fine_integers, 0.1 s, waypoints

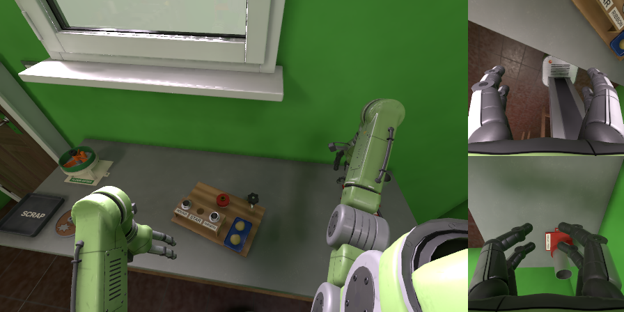R 451 -486 244, 1 -2 -100, 94 -35 1, 40, tips 19 -28 146, 18 27 146, -18 27 146, -18 -27 146. L 343 181 202, 0 0 -100, 0 -100 0, 126, tips 18 74 147, 18 -74 147, -18 -74 147, -18 74 147. Base. Camera 110 -19 804, 67 -15 -73, -22 -98 0
45141,-48623,24386,25688,17787,-67,3972,1858,-2831,14611,1842,2741,14638,-1842,2746,14620,-1842,-2744,14609,34301,18138,20242,-31398,0,33,12610,1842,7401,14657,1842,-7409,14653,-1842,-7409,14653,-1842,7409,14653,0,0,0

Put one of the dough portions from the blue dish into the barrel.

45380,-38428,23386,22715,21674,-34,3247,1858,-2454,14596,1842,2522,14650,-1842,2412,14594,-1842,-2473,14618,34324,18162,20238,-31418,-2,6,12610,1842,7402,14656,1842,-7410,14652,-1842,-7410,14653,-1842,7410,14652,-60,46,1
